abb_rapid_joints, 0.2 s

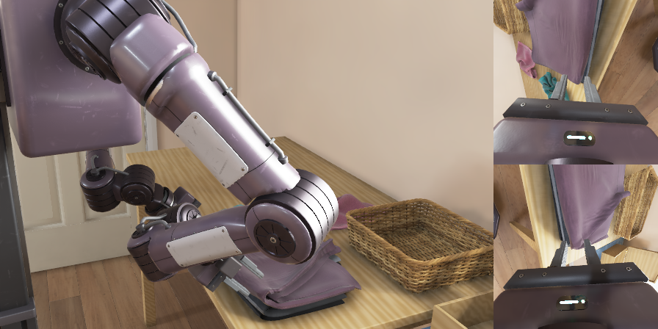R joints 39 33 -127 112 80 -66 -49, 324 -93 87, 68 3 -73, 73 3 68, 32. L joints 25 39 -113 114 81 -59 -57, 316 121 87, 68 3 -74, -74 -2 -68, 32. Torso joints 853. Base. Camera -92 -849 623, 45 83 -33, 88 -47 1
T_ROB_R: MoveAbsJ [38.7,33.4,-126.7,112.4,80.3,-66.1,-48.7], vmax, fine, tool0;
T_ROB_R: g_MoveTo 32.0;
T_ROB_L: MoveAbsJ [25.2,39.5,-113.0,114.3,81.5,-59.2,-57.4], vmax, fine, tool0;
T_ROB_L: g_MoveTo 32.2;
Set_torso [852.8];
Set_base [0.0,0.0,0.0];

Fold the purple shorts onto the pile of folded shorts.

T_ROB_R: MoveAbsJ [37.4,36.9,-121.6,117.7,76.3,-68.6,-50.8], vmax, fine, tool0;
T_ROB_R: g_MoveTo 34.2;
T_ROB_L: MoveAbsJ [22.5,41.8,-107.3,119.3,79.4,-62.2,-61.4], vmax, fine, tool0;
T_ROB_L: g_MoveTo 35.2;
Set_base [0.0,0.1,0.0];
